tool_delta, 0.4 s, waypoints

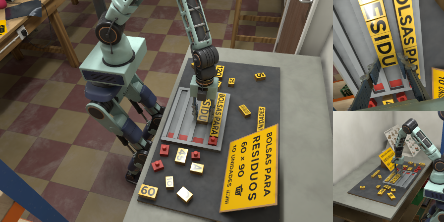R 81 812 674, -1 100 -6, 96 0 -27, 45. Base. Camera 869, -6 75 66, 100 8 0

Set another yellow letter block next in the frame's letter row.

R497500498500500501513 B500500500
